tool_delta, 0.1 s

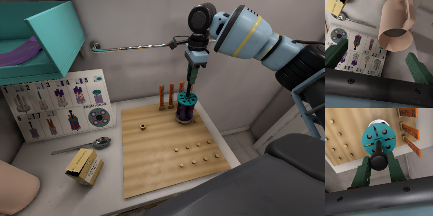R 120 288 461, 0 100 0, -15 0 99, 30. L -421 200 37, -16 90 39, -93 -1 -37, 110. Base. Camera 561, 0 71 70, 100 0 0

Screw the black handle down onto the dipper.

R501500501499500520495 L500500500 B500500500
